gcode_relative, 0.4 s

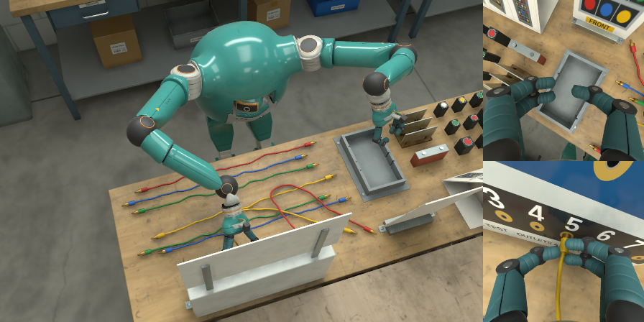R 708 -224 970, 79 -2 -61, 21 -93 29, 5, tips 0 -13 130, 12 10 131, -12 8 127. L 508 345 1094, 35 31 -88, 42 -89 -15, 22, tips 0 20 130, 12 -19 131, -12 -19 131. Base. Camera 1146 -378 2390, -47 16 -87, 31 95 0

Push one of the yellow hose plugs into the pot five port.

T1 G91 G1 X0.0 Y0.0 Z0.0 A0.0 B0.0 C0.0 S0.0
T1 M100 (thumb) 0.0 4.3 -3.3
T1 M100 (index) 0.0 -4.2 -2.9
T1 M100 (middle) 0.0 -3.5 -3.6
T2 G91 G1 X0.0 Y0.0 Z0.0 A0.0 B0.0 C0.0 S22.3
